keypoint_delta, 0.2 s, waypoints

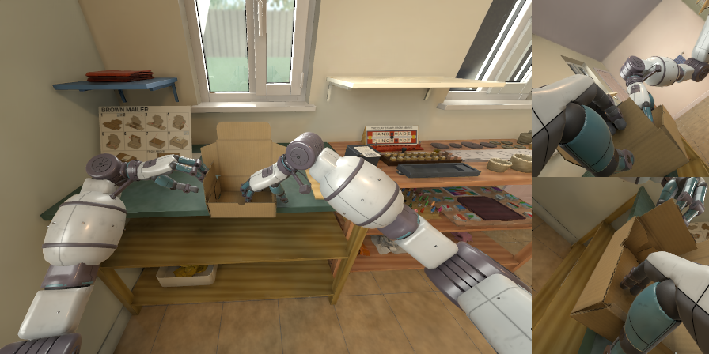R 1 419 515, 6 93 35, -100 4 9, 115, tips 21 -10 153, 30 126 155, 6 126 154. L -224 341 500, 73 65 21, -67 74 0, 35, tips 21 -30 154, 29 -85 154, 6 -86 155. Base. Head -3 33. Camera 444, 0 53 85, 100 0 0

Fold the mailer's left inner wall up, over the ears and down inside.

R494526503509486499540512494t500500499i507473504m500500500 L525504513497505490504500482t500500500i501499500m500500500 B500500500 E500501
